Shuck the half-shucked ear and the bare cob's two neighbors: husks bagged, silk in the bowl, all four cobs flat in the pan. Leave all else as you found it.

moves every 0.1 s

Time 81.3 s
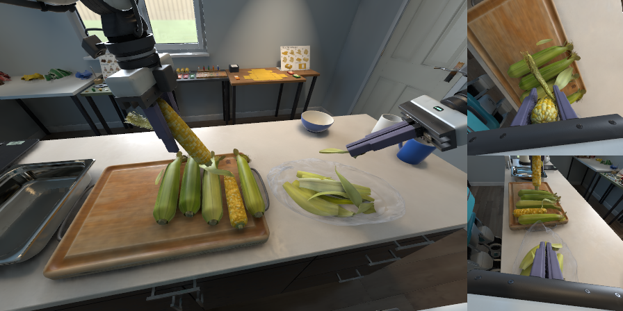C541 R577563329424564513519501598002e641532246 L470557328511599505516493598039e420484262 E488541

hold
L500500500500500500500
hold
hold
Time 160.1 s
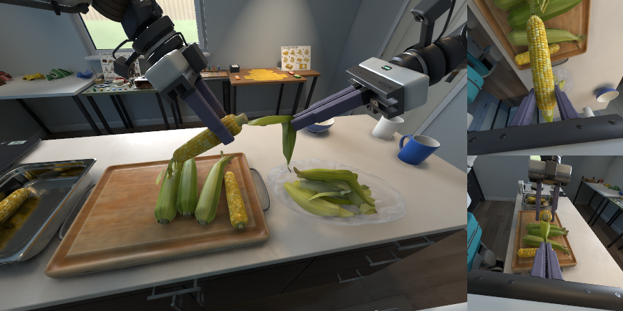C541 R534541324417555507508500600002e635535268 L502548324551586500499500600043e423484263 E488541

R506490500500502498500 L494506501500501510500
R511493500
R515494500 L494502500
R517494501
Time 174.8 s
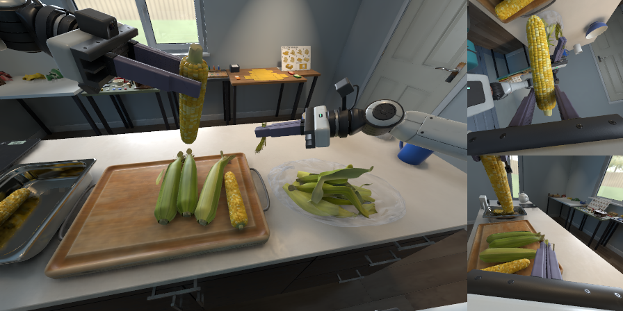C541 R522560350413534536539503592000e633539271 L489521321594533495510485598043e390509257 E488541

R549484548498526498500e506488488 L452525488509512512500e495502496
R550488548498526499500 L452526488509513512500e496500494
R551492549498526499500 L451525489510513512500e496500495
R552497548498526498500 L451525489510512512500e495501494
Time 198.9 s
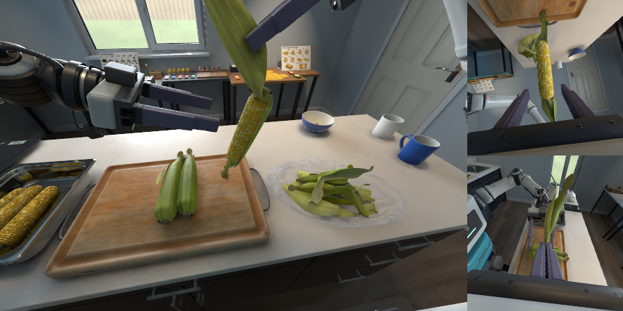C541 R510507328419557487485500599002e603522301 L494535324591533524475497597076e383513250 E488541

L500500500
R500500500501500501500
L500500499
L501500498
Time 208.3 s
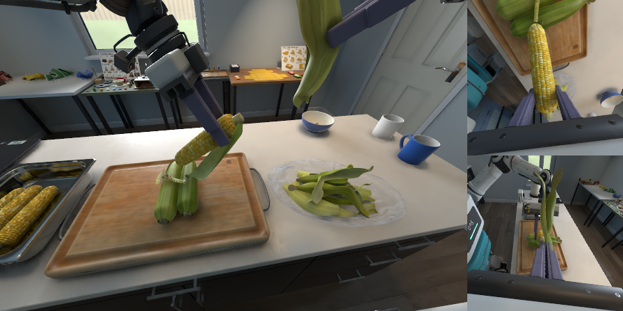C541 R539505323418557507509500600002e625526283 L500549324547588499502500600046e421487266 E488541

hold
hold
R516521502498502490500 L505495500500499493500
R532542504497503481500 L509490501501498486500
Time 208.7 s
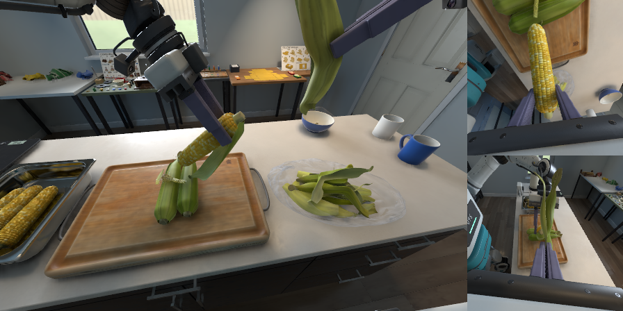C541 R544511324424565508511501599002e625526283 L501547324553584500501500600046e419488266 E488541

R538548505496503478500 L509488502501497484500
R538548505495503477500 L509488502501497484500
R539548505496503477500 L509487502501497483500
R539548504496503477500 L509487502501497483500
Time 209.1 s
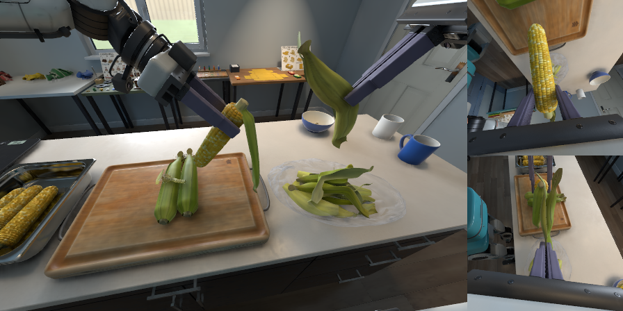C541 R561532326450586506516502599002e627528281 L505542325573568504496498600046e409494264 E488541

R539546504496503477500e503502496 L509487502501498484500
R539545504496503477500e504499494 L509487502500498484500
R538546504496503477500e504498494 L508487502501497483500
R536547504496503477500e503498495 L507486502501497483500
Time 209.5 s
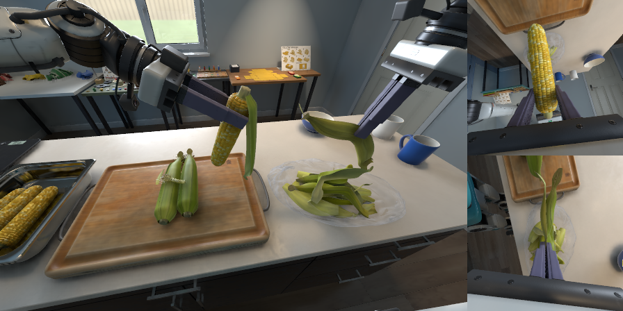C541 R578554328483599501521503598002e628528278 L509537326588547509491498600046e401503264 E488541

R530547503496503479500e502501497 L507485502501497483500
R523546503497503481500 L507487502501497485500
R515545502498502483500 L504492501500499491500
R507545500498502485540
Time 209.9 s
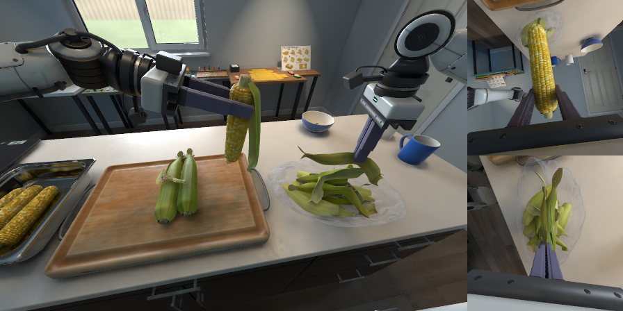C541 R587574329511599496525501597002e628530279 L511532327594531511488500599046e396512265 E488541

R502545500498502487540
R500542500498502489540 L500500499
R500526499498501493530
R500508500
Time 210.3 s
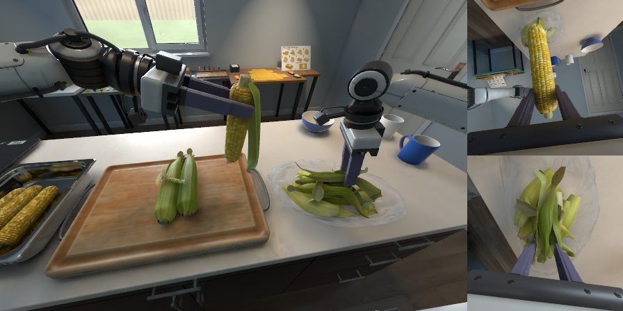C541 R587588329525597493527500596044e625534283 L511532326594531511488500599046e396512265 E488541

hold
hold
hold
hold
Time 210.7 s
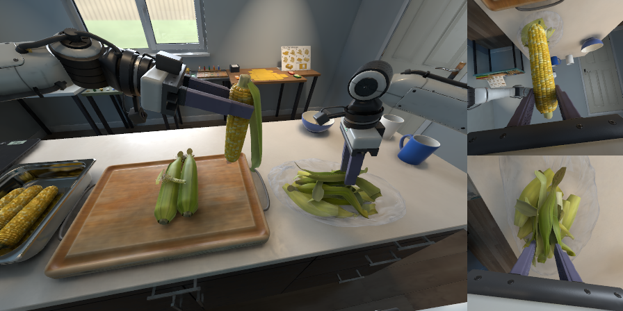C541 R587588329524597493527500596044e625534283 L511532326594531511488500599046e396512265 E488541

hold
hold
hold
hold
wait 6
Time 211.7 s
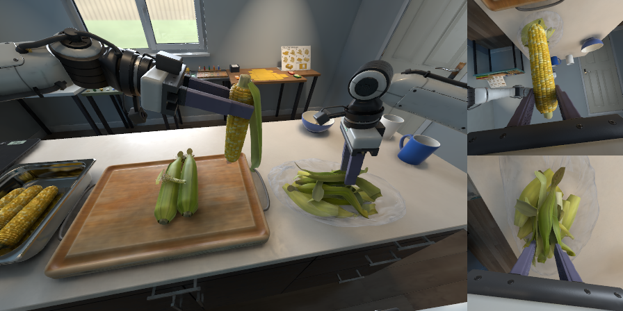C541 R587588329524597493527500596044e625534283 L511532326594531511489500599046e396512265 E488541

R500486500501498508530
R499473500502497515500
R499468500502497518500
R497470500501496519500
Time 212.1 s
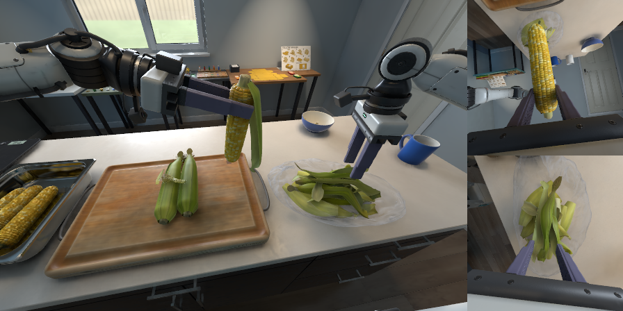C541 R587579329506600496523502597063e629533277 L511532326594531511489500599046e396512265 E488541

R491473500501496518500
R485477500501497518500
R480480500501497518500
R476483500502496518500
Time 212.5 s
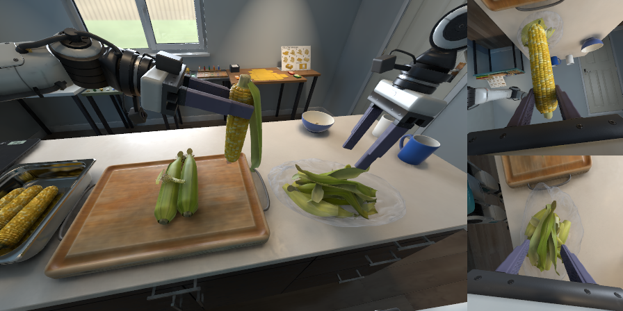C541 R581568329479598497516506598074e632532273 L511532326594531511489500599046e396512265 E488541

R472485500502496518500
R470486500501497519500
R468488500501497519500
R467488500502496518500
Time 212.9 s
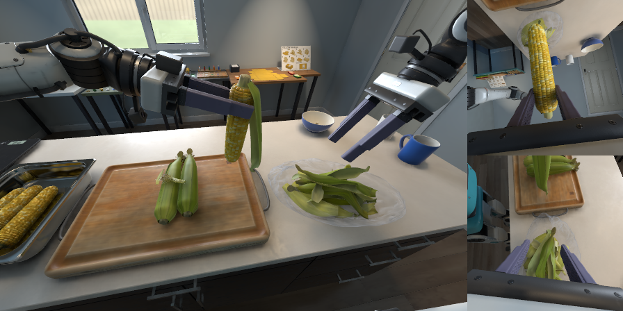C541 R568562329452588497509508599074e633533271 L511532326594531511489500599046e396512265 E488541

R467487500502496518500
R467487500501497519500e501500496
R467487500501497519500
R467487500502496518500
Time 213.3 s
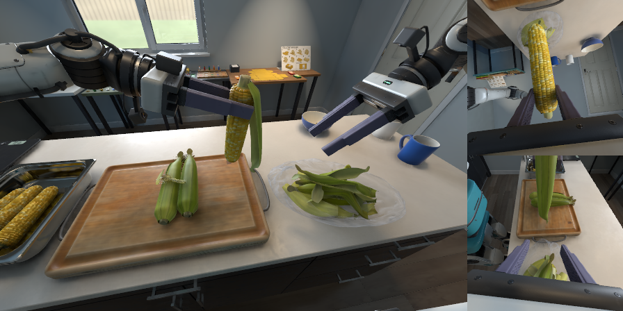C541 R553556329430571496501507600074e634534270 L511533326594531511489500599046e396512265 E488541

R467487499502496518500
R468486499501496519500
R469486499501497519500
R468486500502497519500
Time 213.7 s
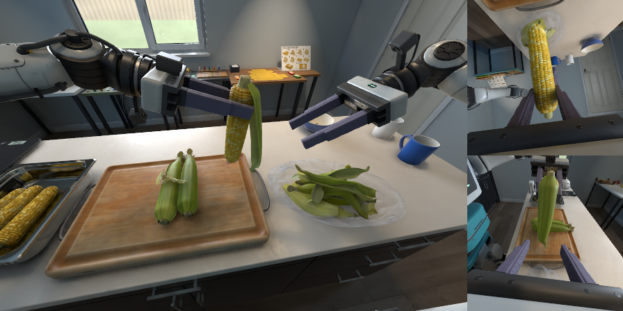C541 R539550329413549493494504600074e633536271 L511533326594531511489500599046e396512265 E488541

R466487499502497518500
R464490498501497516500
R466496497501498511500
R469503497501499505500e494501511
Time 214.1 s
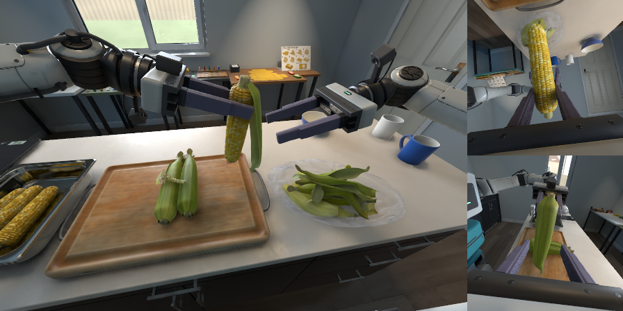C541 R523546328405529489489500599074e631540275 L511533326594531511488500599046e396512265 E488541

R470506496
R472507497500500501500
R484505498
R496502499
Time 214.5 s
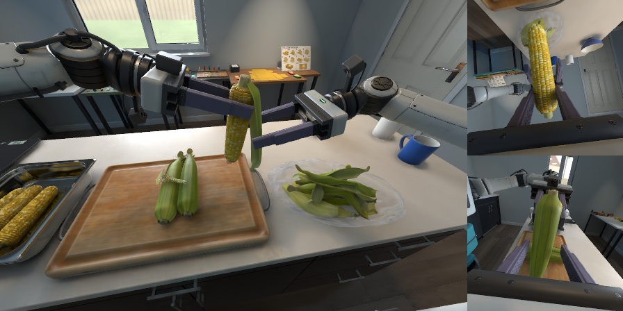C541 R512549327404527489488500599074e628540280 L511533326594531511488500599046e396512265 E488541

hold
R500500500500500500460
R500500500500500500460
R500500500500500500460
hold
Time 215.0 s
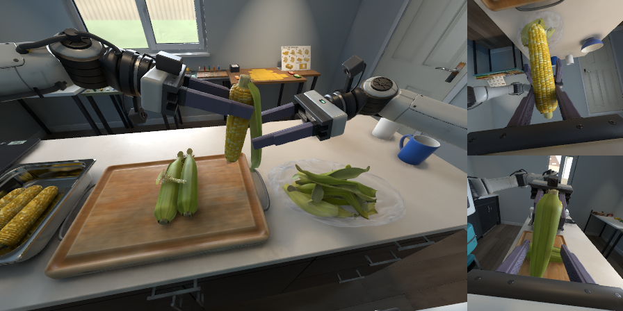C541 R512549327404527489488500599070e628540280 L511533326594531511489500599046e396512265 E488541

R500500500500500500460
R500500500500500500460
R500500500500500500490
R500500500500500500490
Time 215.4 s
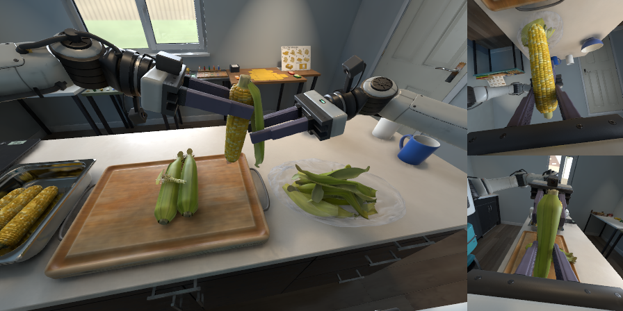C541 R512549327404527489488500599028e628540280 L511533326594531511489500599046e396512265 E488541

R500500500500500500490
R500500500500500500495
R500500500500500500494
R500500500500500500492
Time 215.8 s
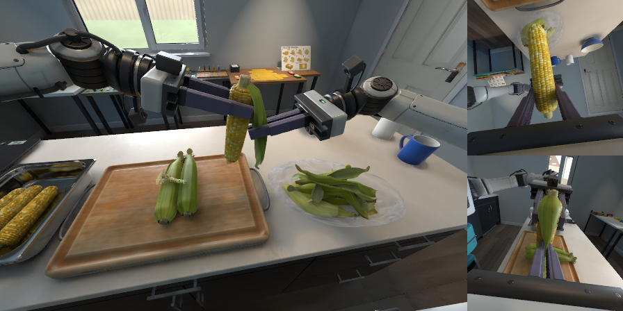C541 R512549327404527489488500599002e628540280 L511533326594531511489500599046e396512265 E488541

R500500500500500500495
hold
hold
hold
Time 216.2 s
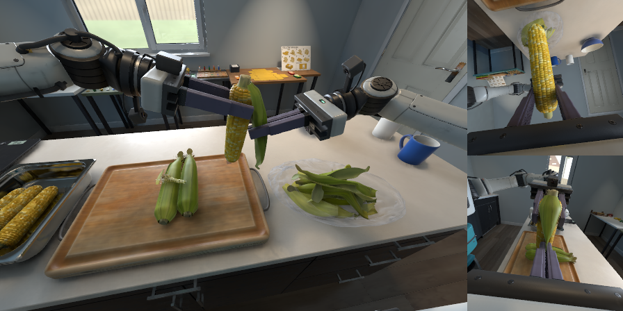C541 R512549327404527489488500599002e628540280 L511533326594531511489500599046e396512265 E488541

hold
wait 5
R511503499500502497500 L497505499500501506500
R522507498500503495500 L493510498500501512500
R526506497500503495500 L492510497500502515500
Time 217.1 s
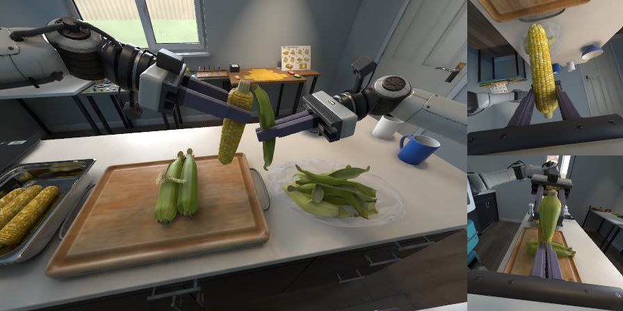C541 R519551327405531492492500600002e630539276 L510536326590542510490499599046e397508264 E488541

R525503497500503495500 L492511498499502516500
R523500498500503494500 L492511499499502516500
R521498497500503494500 L492510499499502515500
R519496497500503494500 L492510498499502515500
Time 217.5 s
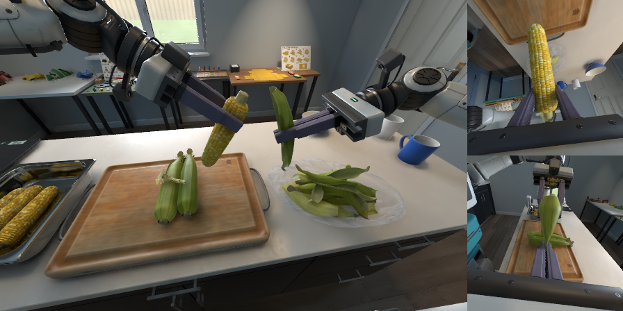C541 R528550325408539497497501600002e634537269 L506540325578563506494499600046e404499264 E488541

R517494498500503495500 L492510498500502515500
R515492498500503495500 L492509499500502515500
R513491498500504494500 L492508499499502516500e524480499
R509489498500504494500 L493508498499502516500
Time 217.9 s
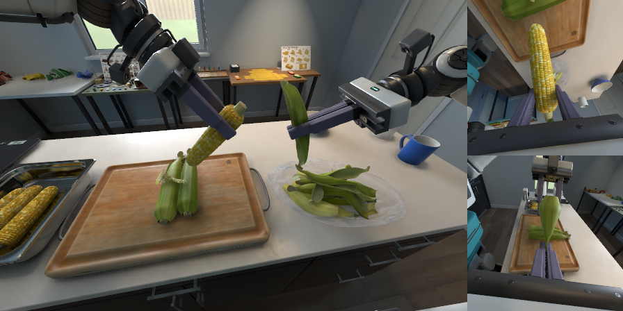C541 R535547325412547502502500600002e636536264 L503545324561579503497499600046e413491264 E488541

R507488498500503495500 L494508498500502515500
R504487498500503495500 L494508499500502515500
R502487498500503495500 L493507499499501515500
R499487498500503495500 L494507498499502516500
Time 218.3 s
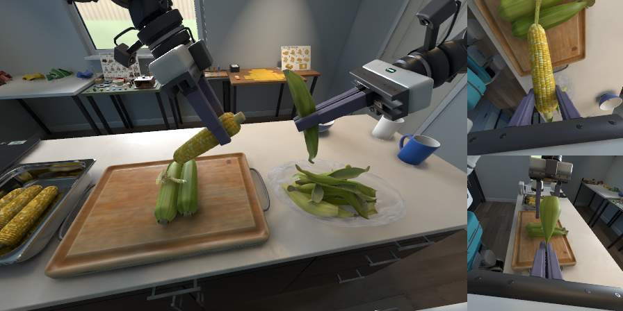C541 R536541324416554506507500600002e636534265 L500548324541591500500499600046e424485265 E488541

R497488498500503495500 L495506499500502514500
R502492499500502497500 L497504500500501509500
R509495499
R512497499
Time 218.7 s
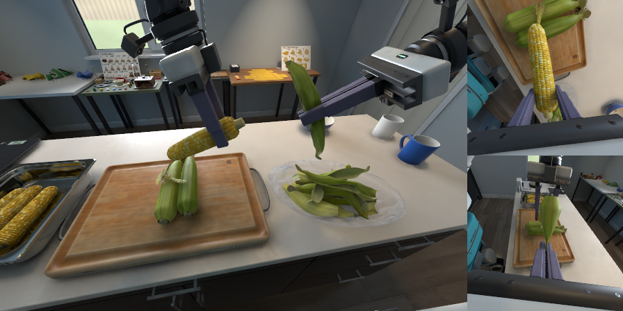C541 R538538323418557508509500600002e636533266 L499550324531595500502500600046e431483265 E488541

R512497500
R512497500
R512498500
R512498500
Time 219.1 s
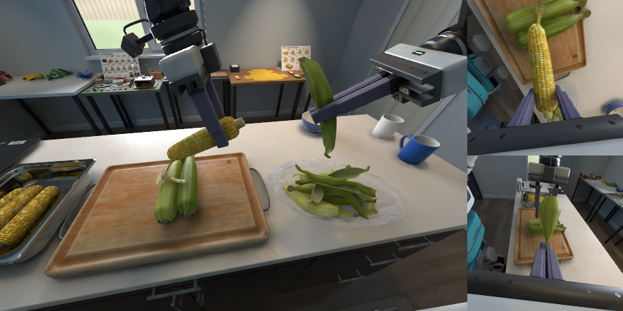C541 R544537323418557508509500600002e637533263 L499550324531595500502500600046e431483265 E488541

R512498499
R512498499
R513498500
R514497500
